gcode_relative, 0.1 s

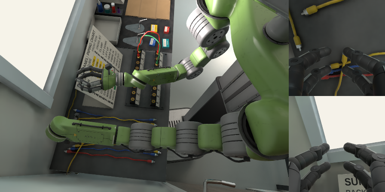R 587 -136 1110, 99 -7 9, -5 -98 -20, 22, tips 19 -19 147, 18 19 147, -18 19 147, -18 -19 147. L 666 54 875, 5 -8 -100, -93 36 -8, 18, tips 19 17 146, 18 -17 147, -18 -17 146, -18 17 146. Base. Camera 379 247 1776, -7 -38 -92, -99 12 3

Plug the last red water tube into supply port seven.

T1 G91 G1 X0.0 Y-0.3 Z0.4 A0.0 B0.0 C0.0 S22.1
T2 G91 G1 X-4.7 Y0.5 Z-1.4 A1.2 B0.8 C-1.7 S18.2
